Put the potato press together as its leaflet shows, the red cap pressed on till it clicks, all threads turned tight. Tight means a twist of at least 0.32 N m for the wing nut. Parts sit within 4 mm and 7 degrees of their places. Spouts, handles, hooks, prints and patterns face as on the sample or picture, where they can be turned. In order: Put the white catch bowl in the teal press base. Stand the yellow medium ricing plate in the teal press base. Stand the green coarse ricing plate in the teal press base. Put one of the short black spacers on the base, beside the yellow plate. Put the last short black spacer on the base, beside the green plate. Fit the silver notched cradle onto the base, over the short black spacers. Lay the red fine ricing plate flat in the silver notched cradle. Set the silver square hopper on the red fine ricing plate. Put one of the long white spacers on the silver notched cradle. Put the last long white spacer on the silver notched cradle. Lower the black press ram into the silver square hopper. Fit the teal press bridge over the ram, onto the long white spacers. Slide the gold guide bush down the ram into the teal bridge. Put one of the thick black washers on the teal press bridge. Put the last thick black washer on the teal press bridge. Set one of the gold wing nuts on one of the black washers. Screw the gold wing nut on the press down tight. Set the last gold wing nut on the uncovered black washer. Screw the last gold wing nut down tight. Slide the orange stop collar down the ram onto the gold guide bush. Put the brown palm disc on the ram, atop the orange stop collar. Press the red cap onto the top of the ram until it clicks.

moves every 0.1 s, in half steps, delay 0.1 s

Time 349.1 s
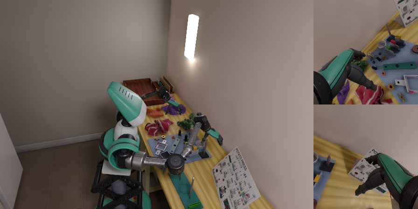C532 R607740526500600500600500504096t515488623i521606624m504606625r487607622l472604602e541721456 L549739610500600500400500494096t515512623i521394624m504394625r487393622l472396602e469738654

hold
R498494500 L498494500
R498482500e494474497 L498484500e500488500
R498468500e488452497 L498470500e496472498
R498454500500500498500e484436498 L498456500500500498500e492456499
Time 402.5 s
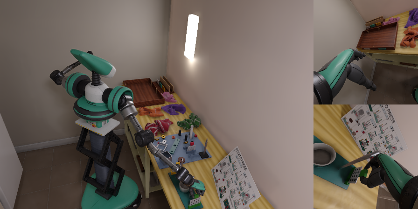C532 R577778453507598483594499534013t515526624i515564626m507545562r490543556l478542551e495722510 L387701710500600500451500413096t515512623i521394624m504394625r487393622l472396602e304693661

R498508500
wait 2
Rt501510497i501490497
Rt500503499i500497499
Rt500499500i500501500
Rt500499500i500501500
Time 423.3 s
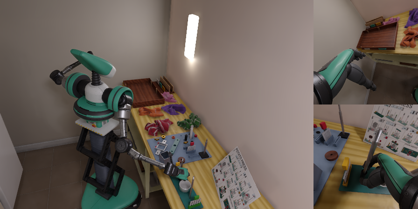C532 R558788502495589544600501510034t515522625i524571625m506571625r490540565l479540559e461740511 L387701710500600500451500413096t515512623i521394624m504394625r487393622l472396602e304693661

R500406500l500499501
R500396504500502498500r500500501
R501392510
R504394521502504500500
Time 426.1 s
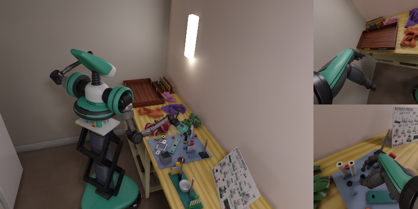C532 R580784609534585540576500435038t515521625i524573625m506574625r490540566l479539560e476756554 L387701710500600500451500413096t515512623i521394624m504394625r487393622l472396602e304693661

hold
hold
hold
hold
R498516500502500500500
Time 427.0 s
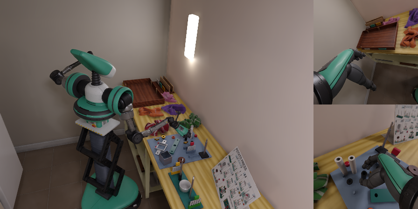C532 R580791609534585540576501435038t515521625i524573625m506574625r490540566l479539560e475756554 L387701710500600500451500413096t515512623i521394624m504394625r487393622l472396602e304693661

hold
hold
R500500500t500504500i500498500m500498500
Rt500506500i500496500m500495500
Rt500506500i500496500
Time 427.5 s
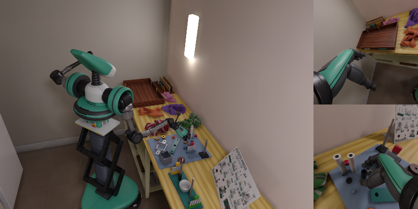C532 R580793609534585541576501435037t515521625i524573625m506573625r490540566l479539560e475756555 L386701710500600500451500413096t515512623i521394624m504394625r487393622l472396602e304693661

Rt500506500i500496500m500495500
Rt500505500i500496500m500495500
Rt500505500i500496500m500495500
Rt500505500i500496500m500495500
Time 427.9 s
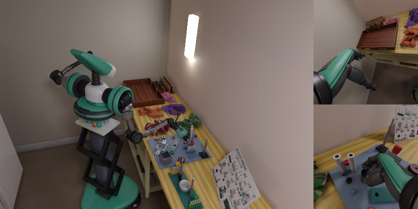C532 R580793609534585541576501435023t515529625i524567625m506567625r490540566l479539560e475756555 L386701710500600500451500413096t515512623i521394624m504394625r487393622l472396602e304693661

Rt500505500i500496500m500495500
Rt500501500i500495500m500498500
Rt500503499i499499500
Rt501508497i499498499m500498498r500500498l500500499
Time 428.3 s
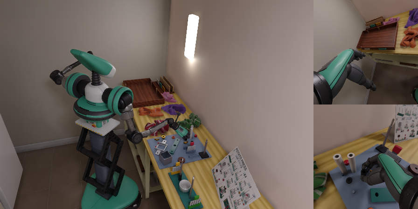C532 R580793609534585541576501435017t515531625i524563626m506563626r490540566l479539560e475756555 L386701710500600500451500413096t515512623i521394624m504394625r487393622l472396602e304693661

Rt501513496i499497499m500496498r500500497l501500497
Rt501513496i499495498m500495498r500500497
Rt501511497i499494498r500500497l501501497
Rm500494498r500500497
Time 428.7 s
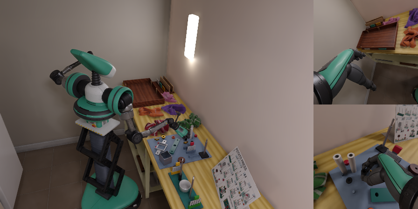C532 R580793609534585541576501435015t515534624i524564626m506563625r490540563l479539557e475756555 L386701710500600500451500413096t515512623i521394624m504394625r487393622l472396602e304693661

Rr500500497l501500498
Rr500500497l500500498
R500496500
R500474500r500501497l500500498
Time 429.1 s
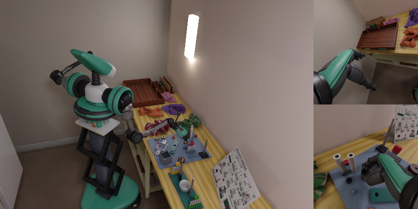C532 R580793609534585540576501435015t515534624i524564625m506563625r490540559l479540554e475756555 L386701710500600500451500413096t515512623i521394624m504394625r487393622l472396602e304693661

R500446500
R500422498l500501498e515496496
R499408492500502500500e519494496
R497406471500506500500r499501499e513494489
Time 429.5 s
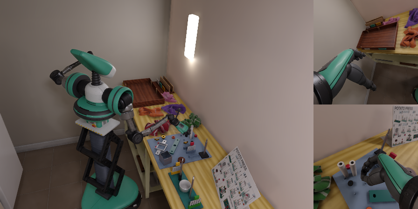C532 R580780609534585540576501435015t515534624i524564625m506563625r491541557l479540552e476756554 L386701710500600500451500413096t515512623i521394624m504394625r487393622l472396602e304693661

R496416447500508500500
R495440421500512502500r500502499l500501499
R493462403500514502500
R492474396500516500500
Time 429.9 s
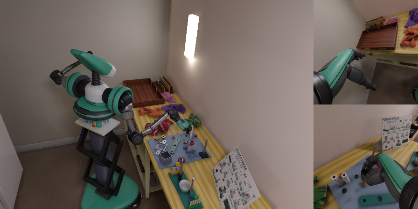C532 R578764593537585538570502429015t515534624i524564625m506563625r490542556l478541551e476755549 L387701710500600500451500413096t515512623i521394624m504394625r487393622l472396602e304693661

R494476395500516500500e479498459
R494476397500516500500e481496459
R494474397500518500500e482496466
R492476396500518500500e481496470
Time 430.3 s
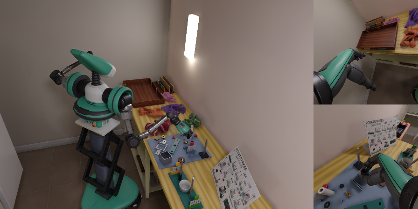C532 R577759571541585534561502421015t515534624i524564625m506563625r490543556l478542551e471755540 L386701710500600500451500413096t515512623i521394624m504394625r487393622l472396602e304693661

R492476394498516500500e483494472
R494476395498516500500e487494474
R494474397500516500500e491492477
R494476397500518500500e493492477
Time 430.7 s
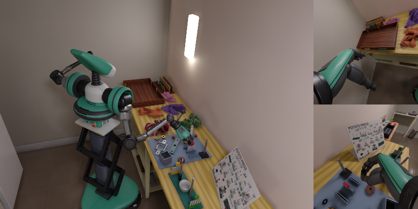C532 R576754548545585529551502414015t515534624i524564625m506563625r490543556l478542551e468753535 L386701710500600500451500413096t515512623i521394624m504394625r487393622l472396602e304693661

R494476397500518500500e495492477
R494476397500516500500e499492478
R492474396498516500500e501490478
R492474394498518500500e505488478
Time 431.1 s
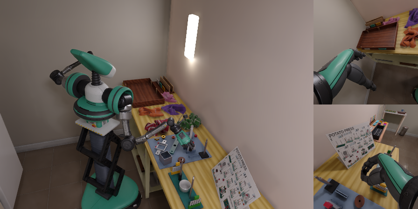C532 R574749526548585523540502408015t515534624i524564625m506563625r490543556l478542551e467752530 L386701710500600500451500413096t515512623i521394624m504394625r487393622l472396602e304693661

R494474397500518500500e507488477
R494476397500516500500
R494476397498516500500
R494476397498518500500
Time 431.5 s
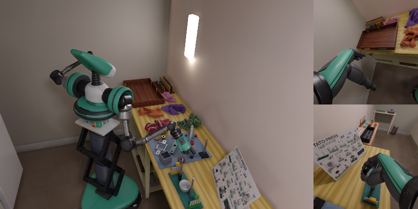C532 R573744503550585517529502404015t515534624i524564625m506563625r490543556l478542551e469749525 L386701710500600500451500413096t515512623i521394624m504394625r487393622l472396602e304693661

R494476397500518500500e515480472
R494476399500516500500
R493476401498516500500
R494480411498514500500
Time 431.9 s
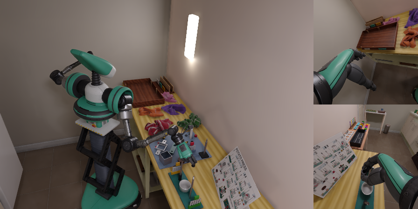C532 R572739481552585511517503402015t515534624i524564625m506563625r490543556l478542551e473744519 L386701710500600500451500413096t515512623i521394624m504394625r487393622l472396602e304693661

R495486425498512500500t500510497r499501500
R496496443500510500500
R496504461500508500500
R498504480
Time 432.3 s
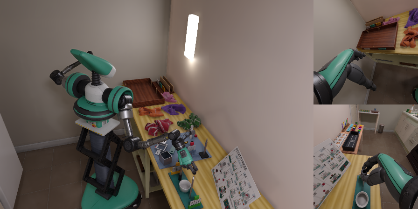C532 R571738468552585508510503401015t515534624i524564625m506563625r490543556l478542551e475742517 L387701710500600500451500413096t515512623i521394624m504394625r487393622l472396602e304693661

R499502494498502500500
R500500500
hold
hold
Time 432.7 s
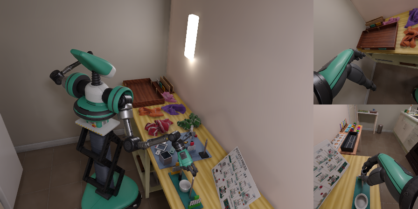C532 R571738467552585507509502400015t515534624i524564625m506563625r490543556l478542551e475742516 L386701710500600500451500413096t515512623i521394624m504394625r487393622l472396602e304693661

hold
R500504502498500502500
R502508504496500504500
R502510504494500503500e491498495
R500510502496500504500
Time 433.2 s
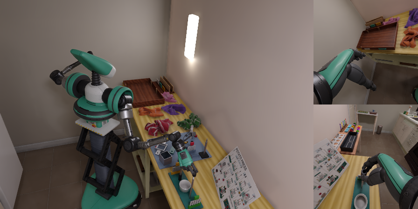C532 R571739467551586505509500400015t515534624i524564625m506563625r490543556l478542551e475742517 L386701710500600500451500413096t515512623i521394624m504394625r487393622l472396602e304693661

R500510500498500502500
R500510500
R500510502
R500510502
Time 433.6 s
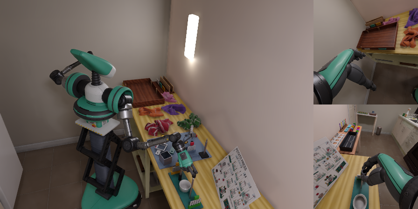C532 R571742467550587503509499400015t515534624i523564625m506563625r490543556l478542551e473742516 L386701710500600500451500413096t515512623i521394624m504394625r487393622l472396602e304693661

R500512500
R500512500
R500512500
R500510500
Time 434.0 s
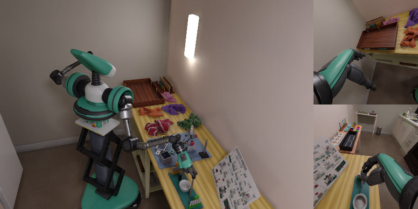C532 R571745467550587503509499400015t515534624i523564625m506563625r490543556l478542551e472743517 L386701710500600500451500413096t515512623i521394624m504394625r487393622l472396602e304693661

R500510500
R500510500
R500512500
R500508500
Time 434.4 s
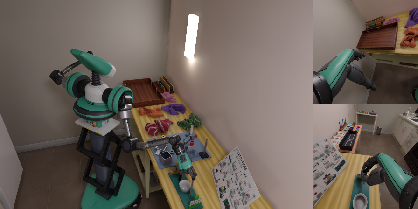C532 R571747467550587503509499400015t515534624i524564625m506563625r490543556l478542551e472743518 L386701710500600500451500413096t515512623i521394624m504394625r487393622l472396602e304693661

hold
hold
R500522500
R500546500
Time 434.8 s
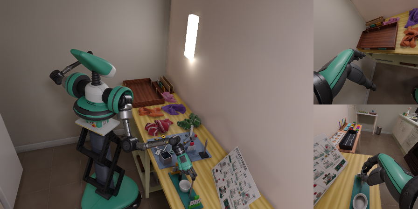C532 R571748467550586503509498400015t515534624i524564625m506563625r490543556l478542551e472744518 L386701710500600500451500413096t515512623i521394624m504394625r487393622l472396602e304693661

R500562500
R500564500e482512512
R500568502
R498566500498500500500
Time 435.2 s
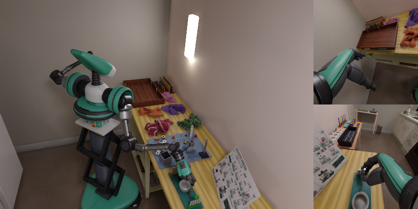C532 R571761467550587503509499400015t515534624i524564625m506563625r490543556l478542551e469746521 L387701710500600500451500413096t515512623i521394624m504394625r487393622l472396602e304693661

R498568500
R500568500
R500568502
R500566502
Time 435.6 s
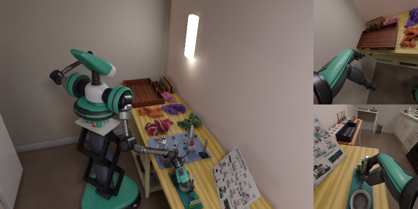C532 R571776468550587503509498400015t514534624i524564625m506563625r490543556l478542551e467749525 L386701710500600500451500413096t515512623i521394624m504394625r487393622l472396602e304693661

R500564500e497504508
R500558500
R500546500
R498534500t502510497i500495499m499493497
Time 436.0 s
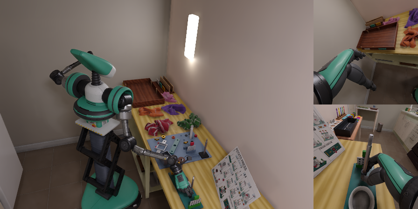C532 R571790468550586503509498400015t514534624i524564625m506563625r490543556l478542551e466750527 L386701710500600500451500413096t515512623i521394624m504394625r487393622l472396602e304693661

R500516500
R500504500
hold
Rt500508498i499496499m500495498
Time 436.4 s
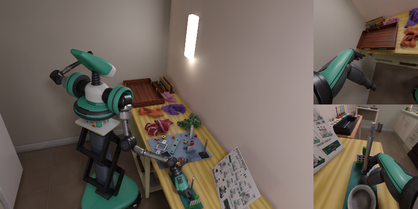C532 R571792468550586503509498400015t515534624i524564625m505562625r490543556l478542551e467750528 L386701710500600500451500413096t515512623i521394624m504394625r487393622l472396602e304693661

Rt500505499i499497499m500497499
Rt500502500i500499500m500499500
Rt500500499i500501500m500501500
Rt500499500i500501500m500502500
Rt500498500i500502500m500502500
Rt500498500i500502500m500503500
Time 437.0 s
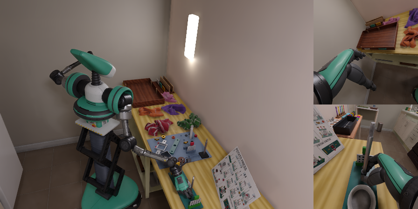C532 R571792468550586503509498400018t515532624i524566626m505564625r490543556l478542551e467750528 L386701710500600500451500413096t515512623i521394624m504394625r487393622l472396602e304693661

Rt500493500i500505500m500506500r500499501l500499501
Rt500492500i500506500m500506500r500500503
Rt500493500i500504500m501504500r500499504l501498505
Rm501502500r501497505l501499504
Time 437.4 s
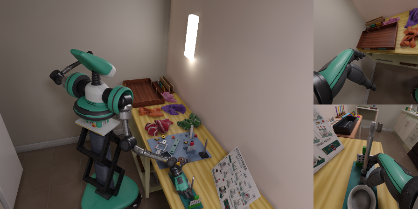C532 R571792468550586503509498400029t515526625i524570626m505569625r490543557l478541552e467750528 L386701710500600500451500413096t515512623i521394624m504394625r487393622l472396602e304693661

Rr500498506l501498504
Rl500500504
Rr500500502
Rr500500502l501500502
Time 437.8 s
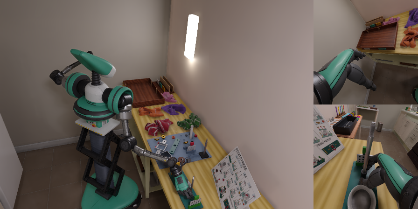C532 R571792468550586503509498400034t515522624i524572626m506571625r490541564l478539558e467750528 L386701710500600500451500413096t515512623i521394624m504394625r487393622l472396602e304693661

Rl501500501
hold
hold
R500472500
R500442500
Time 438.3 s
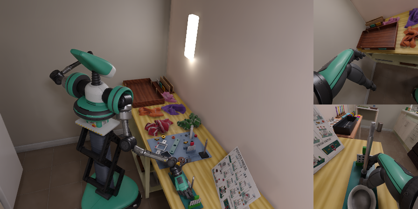C532 R571790468550586503509498400034t515522624i524572626m506571625r490540566l479539559e466750527 L387701710500600500451500413096t515512623i521394624m504394625r487393622l472396602e304693661

R500416500
R500400500
R500390504e505484472
R499386506500498502500
